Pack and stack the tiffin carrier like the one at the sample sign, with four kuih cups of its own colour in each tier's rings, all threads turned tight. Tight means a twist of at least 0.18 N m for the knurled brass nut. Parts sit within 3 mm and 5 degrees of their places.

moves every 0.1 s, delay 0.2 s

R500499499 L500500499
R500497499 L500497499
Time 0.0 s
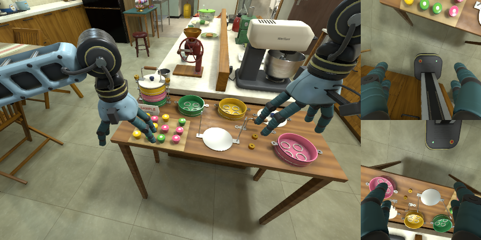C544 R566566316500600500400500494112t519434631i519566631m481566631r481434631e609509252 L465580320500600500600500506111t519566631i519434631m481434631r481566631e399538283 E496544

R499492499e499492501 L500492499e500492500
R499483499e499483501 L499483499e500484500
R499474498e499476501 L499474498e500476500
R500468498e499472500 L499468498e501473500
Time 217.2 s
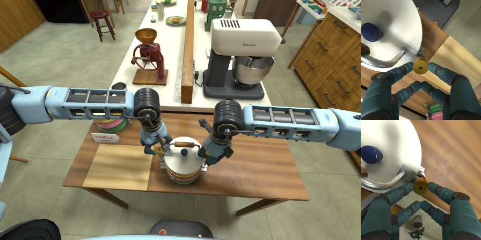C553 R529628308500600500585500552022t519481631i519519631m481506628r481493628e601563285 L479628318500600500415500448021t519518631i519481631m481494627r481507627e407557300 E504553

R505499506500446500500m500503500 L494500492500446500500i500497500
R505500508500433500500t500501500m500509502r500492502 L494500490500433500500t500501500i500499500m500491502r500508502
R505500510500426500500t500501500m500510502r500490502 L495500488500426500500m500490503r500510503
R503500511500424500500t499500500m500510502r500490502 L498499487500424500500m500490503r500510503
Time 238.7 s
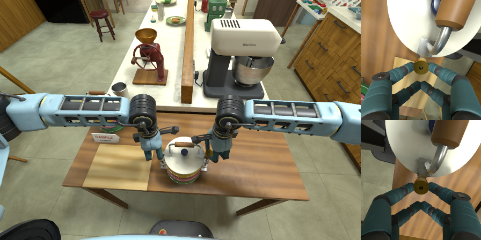C553 R531629312500600500491500600019t518483630i519518631m481505626r481494627e601559286 L477629314500600500509500400019t519518630i519483631m481494627r481505627e404560297 E504553

R495499489500573500500t500514495i500476490m500490495r500510495 L506499509501573500500t500486495i500521491m500509496r500491496
R494499491500566500500t500511496i500482493m500492496r500508496 L506499507501565500500t500489497i500516494m500507497r500494497
R496499494500544500500t500504499i500494498m500497499r500503499 L505499504500544500500t500496499i500506498m500502499r500498499
R498499496500520500500t500499500i500501500m500501500r500499500 L502499501500520500500t500501500i500499500m500499500r500501500
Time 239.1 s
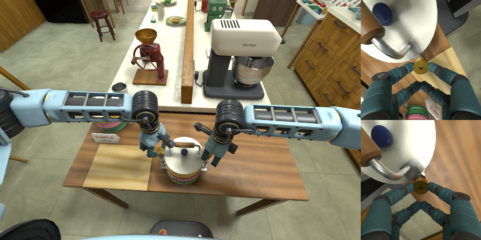C553 R530629308500600500569500573019t518483630i519518631m481505627r481494627e602561285 L478629318500600500431500427019t519518630i519482631m481494627r481505627e406558299 E504553

R501499499500495500500t500497500i500504500m500503500r500497500 L499499498500495500500t500503500i500497500m500497500r500503500e499497500
R503500501500475500500t500496500i500505500m500504500r500496500 L497499496500475500500t500505500i500496500m500496500r500504500
R505500504500455500500 L495499493500455500500
R506500507500439500500t500499500i500501500m500506501r500494501 L494500491500439500500t500501500i500499500m500495501r500506501
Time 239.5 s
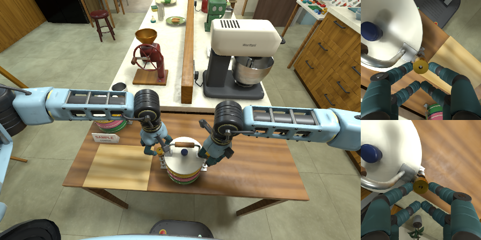C553 R529629308500600500582500557025t518480631i519521631m481508627r481492627e601562285 L479629318500600500418500443024t519520631i519479631m481492627r481508628e407557300 E504553

R505499509500429500500m500509502r500491502e500490502 L495500489500429500500m500491502r500509502
R504499511500425500500m500510503r500490503e497489504 L496500487500425500500m500490503r500510503
R501499511500423500500t500499500m500509502r500492502 L499499487500423500500t499500500i500499500m500491502r500509502
R499499511500423500500t500504500i500495500m500500502r500500502 L501499487500423500500t499496500i500505500m500501502r500500502
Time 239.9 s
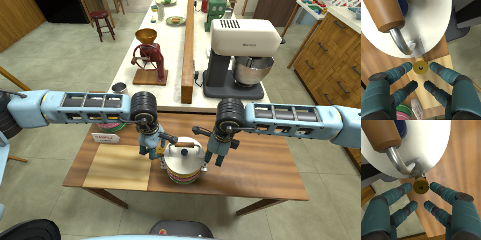C553 R531629310500600500529500596029t518478631i519523631m481515628r481485629e602560285 L477629316500600500471500404028t519522631i519478631m481485629r481515629e405558298 E504553

R496500510500424501500m500498501 L504499488500424500500m500502501e502506500
R494500509500429501500t500504500 L506500489500429500500t500496500i500505500m500503501e503506501
R495500505500450500500t501500500i500499500m500500501r500501500 L505500493500450500500t500496499i500507498m500506498r500493498
R498499502501477500500t500510496i500483494m500486494r500515494 L502500496500477500500t500484493i500524489m500523489r500478489
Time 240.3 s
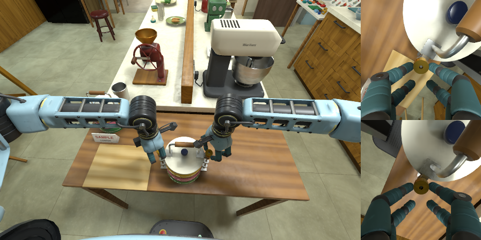C553 R531629314500600500446500584023t518481631i519520631m481518631r481482631e601557287 L478629312500600500554500416023t518520631i519481631m481482631r481518631e404560297 E504553

R501499498501507500500t500519491i500469484m500472485r500528485 L499500500500507500500t500475488i500536479m500534479r500466479
R503499495500530500500t500523488i500463478m500467480r500532480 L497499502500530500500t500477489i500533481m500527484r500474484
R505499492500550500500t500521491i500466481m500480488r500520488 L495499506500550500500t501480491i500530484m500517490r500483490
R505499489500564500500i500466482 L495499508500564500500t501482492i500529485m500515491r500485491
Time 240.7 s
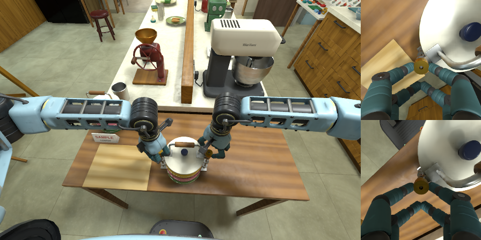C553 R530629315500600500428500569019t518483630i519519631m481506626r481495626e599557287 L478629311500600500572500431018t518518630i519483630m481495626r481505626e404561297 E504553

R503499487500573500500t500520492i500467483m500482490r500518490 L497499510501573500500i500528486m500514492r500486492
R501499487500576500500t500519492i500468483m500483490r500517490e505503496 L499499511501576500500t500483493i500527487
R499499487500577500500t500518492i500469484m500484491r500516491 L502499511500578500500i500526487m500513493r500487493
R497499487500577500500t500517493i500471486m500485492r500515492 L504499510500577500500t499484493
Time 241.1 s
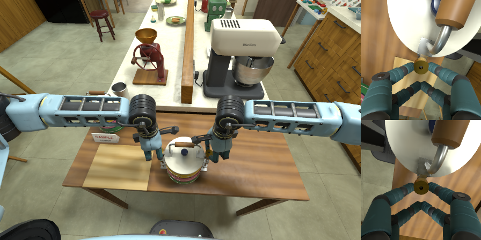C553 R531629312500600500491500600019t518483630i519518631m481506626r481495626e601559286 L477629314500600500509500400019t519518630i519483630m481495626r481505626e404560297 E504553

R495499489500573500500i500472487m500486493r500514493 L506499509500573500500r500488493e507492506
R494499491500566500500t500513496i500479491m500489495r500510495 L507499507500565500500t500488495i500520491m500509495r500491495e508494506
R495499494500544500500t500504499i500493498m500496498r500504498 L505499503500544500500t500496499i500507498m500503499r500497499e505495504
R498499497500520500500t500499500i500501500m500501500r500499500 L502499501500520500500t501501500i500499500m500499500r500501500
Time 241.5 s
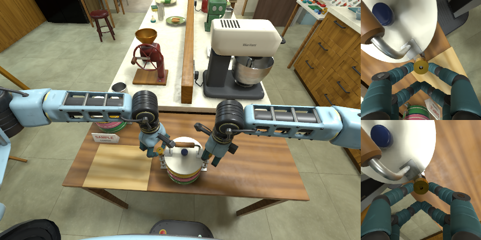C553 R530629308500600500569500573019t518483630i519518631m481506627r481495627e602560285 L478629318500600500431500427019t519518630i519483630m481495626r481505626e406558299 E504553

R501499499500495500500t500498500i500503500m500503500r500497500 L499499498500495500500t500503500i500497500m500497500r500503500
R504499501500475500500t500497500i500504500m500504500r500496500 L497499496500475500500t500504500i500497500m500497500r500503500
R505500504500455500500 L495499493500455500500
R506500507500439500500i500501500 L494500491500439500500t500499500m500498500
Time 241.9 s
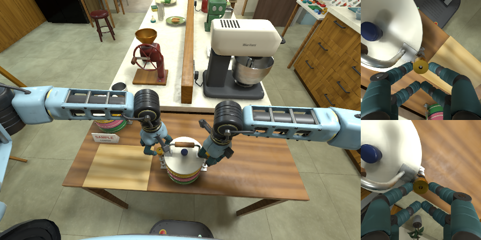C553 R529629308500600500582500557025t518480631i519521631m481508627r481493627e601562285 L479629318500600500418500443024t519520630i519479631m481492627r481508627e407556300 E504553

R505500509500429500500m500508502r500491502 L494500489500429500500t500499500m500492502r500508502
R503499511500425500500m500510503r500489503 L496500488500425500500t500500501i500499500m500490503r500510503
R501499511500423500500t500499500i500501500m500510503r500490503 L499500487500423500500t500502501m500490503r500511503e497506497
R498499511500423500500t500504500i500495500m500501502r500499502 L502499487500423500500t500497501i500505500m500498503r500502503e500505499
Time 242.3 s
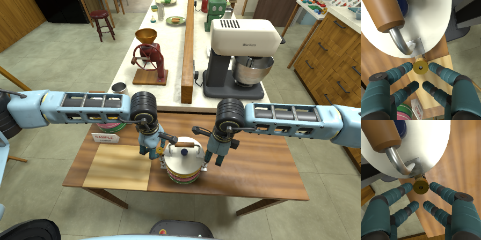C553 R531629310500600500529500596028t518478631i519523631m481513628r481487628e602560285 L477629316500600500471500404026t519521630i519478631m481487628r481512628e405558298 E504553

R496499510500424500500r500501501 L504499488500424500500i500505500r500499502e502506500
R494499509500429500500m500497501r500503501 L506499489500429500500t500495500e503506501
R496499505500451500500t500499500i500499499m500501500r500499500 L504500492500450500500t500495498i500507498m500505498r500495498
R498500501500477500500t500510496i500482493m500485494r500515494 L502500496500477500500t500485494i500522491m500520491r500480491
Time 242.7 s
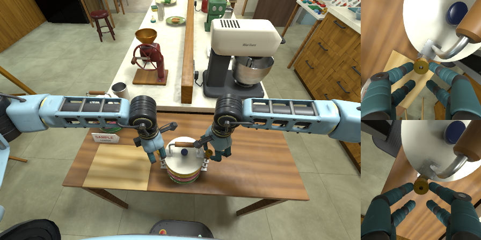C553 R531629314500600500446500584024t518481631i519520631m481517631r481482630e600558287 L478629312500600500554500416023t519520631i519481631m481483631r481517631e404560297 E504553

R501500498500507500500t500521491i500467483m500470484r500530484 L499500500500507500500t500478489i500533482m500530483r500470483
R503500495500530500500t500526487i500460476m500465477r500535477 L497499503500530500500t500480491i500530485m500523487r500477487
R505499492500550500500t500523489i500463478m500477485r500523485 L495499506500550500500i500528486m500515492r500485492
R505499489500564500500t500522490i500465480m500479487r500521487e506503495 L495499508500564500500t499482493i500527487m500513493r500486493
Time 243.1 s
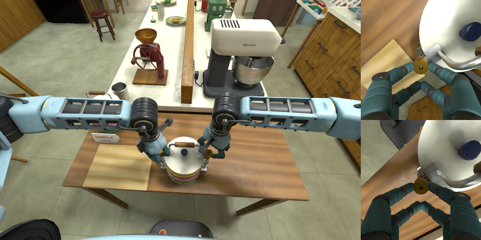C553 R530629315500600500428500569019t518483630i519518631m481505626r481495626e599557287 L478629311500600500572500431018t519518630i519483631m481495626r481505626e404561297 E504553

R504499487500572500500t500521491i500467482m500481489r500519489e506503495 L497499510500572500500t499483493i500526488m500512494r500488494
R501499487500576500500t500519492i500468483m500483490r500517490e505503496 L499499511500576500500t500483494i500525489
R499499487500577500500t500518493i500470485m500484491r500516491 L501499511500578500500t500484494i500523490m500511495r500489495
R496499487500577500500t500517493i500471486m500485492r500515492 L504499511500577499500t500485494m500510495r500490495
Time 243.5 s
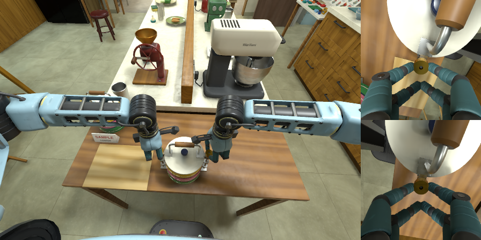C553 R531629312500600500480500598019t518483630i519518631m481505626r481495626e601558286 L477629313500600500520500402019t519518630i519483631m481494626r481505627e404559297 E504553

R495499489500573500500i500472487m500486493r500514493 L506499509500573499500t500486495i500522491m500509496r500491496
R494500491500566500500t501516493i500473487m500487493r500513493 L506499507500565500500t500487495i500520491m500508496r500493496
R495500494500546500500t501516494i500474488r500512493 L505499504501546500500t500487496i500519492m500507497r500493497
Rt500515494i500475489m500488494r500511494 Lt500488496m500506497r500494497
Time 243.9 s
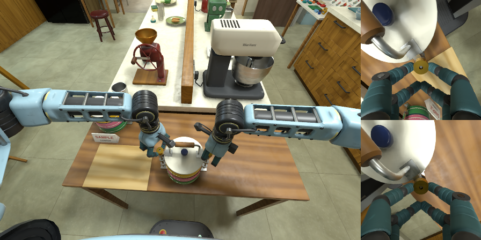C553 R530629308500600500569500573019t518483630i519518631m481505627r481495627e602560285 L478629318500600500431500427019t519518630i519482631m481494627r481506627e406557299 E504553

Ri500476489m500489494
R500499498500503500500t500515495i500477490m500490495r500510495 Lt500489496i500518493m500505498r500495498
Rt500514495 Lt499490497i500517494m500504498r500496498
Li500516494
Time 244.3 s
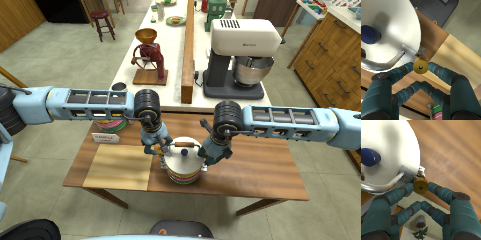C553 R529629308500600500587500549019t518482630i519518631m481506627r481494627e601562285 L479629319500600500413500451019t519518631i519482631m481494627r481506627e407557300 E504553

Lm500503498r500497498
R501500499500499500500t500507498i500488496m500495498r500505498 L500499499500499500500t500495498i500508497m500502499r500498499
R501500499500497500500t501500500i500500499m500500499r500500499 L499499499500498500500t501500500i500501500m500501500r500499500
R502499499500490500500t500498500i500502500m500502500r500498500 L498499498500490500500t501502500i500498500m500498500r500502500
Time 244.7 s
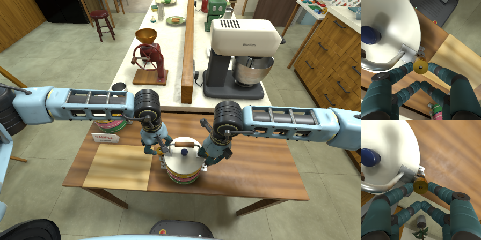C553 R529629307500600500588500548019t518482630i519518631m481506627r481494627e601562285 L479629319500600500412500452020t519518631i519482631m481494627r481506627e407557300 E504553

R503499501500479500500t500496500i500504500m500504500r500496500 L497500497500479500500t500504500i500496500m500496500r500504500
R505500503500463500500 L496500495500463500500t500504500i500496500m500495500r500505500e497500498
R506500506500446500500 L494500492500446500500
R506500508500433500500t499500500m500508502r500492502 L494499490500433500500t500501500i500499500m500491502r500509502
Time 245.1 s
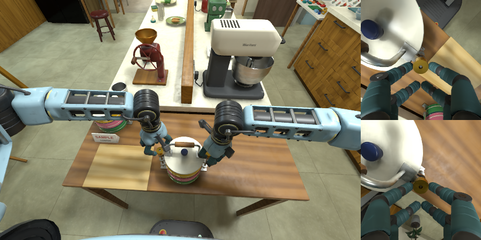C553 R530629308500600500580500560026t519479630i519521631m481509627r481491627e601562285 L479629318500600500420500440026t519521631i519478631m481491627r481509627e406557299 E504553

R504499510501427500500t500500501m500510503r500490503 L496499487500427500500m500491503r500509503
R502499511501424500500i500501500m500510503r500490503 L498500487500424500500m500491503r500509503
R500499511500423500500m500508502r500493502 L500500487500423500500t499500500m500494502r500506502
R497499511500423500500t500505500i500496500m500498501r500502501e493491507 L503500488500423500500t499495500i500506500m500502501r500498501e500506499
